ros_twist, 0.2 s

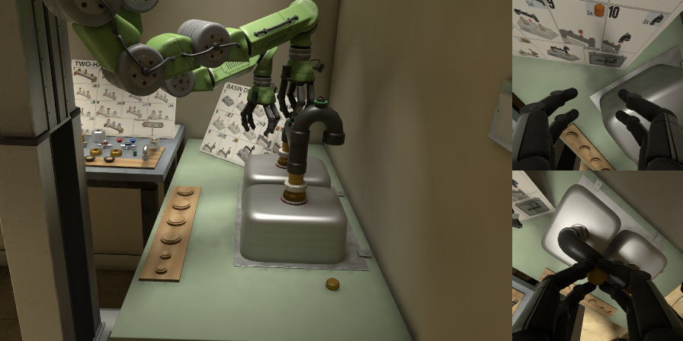R 524 153 312, 0 0 -100, 61 -79 0, 2, tips 19 -10 145, 18 9 146, -18 9 146, -18 -10 146. L 439 405 185, 0 0 -100, 83 -56 0, 58, tips 19 37 146, 18 -37 146, -18 -37 147, -18 37 147. Base. Camera 382 -1053 637, 3 92 -38, 100 -1 5

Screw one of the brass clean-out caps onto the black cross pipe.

right_twist: {linear: {x: 0.001, y: 0.001, z: -0.012}, angular: {x: 0.00, y: 0.00, z: 0.00}}
right_gripper: {position: 0.000}
right_thumb: {thumb_x: 0.000, thumb_y: 0.000, thumb_z: 0.000}
right_index: {index_x: 0.000, index_y: 0.005, index_z: 0.005}
right_middle: {middle_x: 0.000, middle_y: 0.000, middle_z: 0.000}
right_ring: {ring_x: 0.000, ring_y: 0.000, ring_z: 0.005}
left_twist: {linear: {x: 0.000, y: 0.000, z: 0.000}, angular: {x: 0.00, y: 0.00, z: 0.00}}
left_gripper: {position: 0.058}
left_thumb: {thumb_x: 0.000, thumb_y: 0.000, thumb_z: 0.000}
left_index: {index_x: 0.000, index_y: 0.000, index_z: 0.000}
left_middle: {middle_x: 0.000, middle_y: 0.000, middle_z: 0.000}
left_ring: {ring_x: 0.000, ring_y: 0.000, ring_z: 0.000}
cmd_vel: {linear: {x: 0.000, y: 0.000}, angular: {z: 0.00}}
